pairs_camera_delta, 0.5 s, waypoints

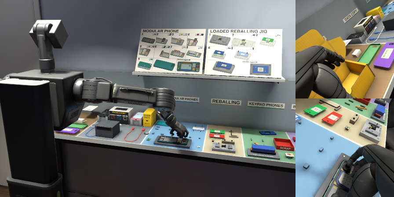R 185 220 1571, -1 78 62, 97 17 -20, 39, tips 13 4 96, 13 75 97, 5 37 62, -8 35 55, -18 33 50. L -754 53 1685, 33 89 30, -71 45 -54, 81, tips 13 10 103, 18 -89 104, 3 -89 105, -11 -90 102, -24 -88 86. Base. Camera 667, 0 -96 -26

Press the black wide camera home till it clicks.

R: position x=+0 y=+9 z=+3 rotation rx=+0.1 ry=+0.0 rz=+0.2 grip=-1 thumb thumb_x=+0 thumb_y=+0 thumb_z=+0 index index_x=+0 index_y=+0 index_z=+0 middle middle_x=+0 middle_y=+0 middle_z=+0 ring ring_x=+0 ring_y=-1 ring_z=+1 little little_x=+0 little_y=+0 little_z=-1 | L: position x=+0 y=+0 z=+0 | base forward=+0 left=+0 turn_left=+0.0
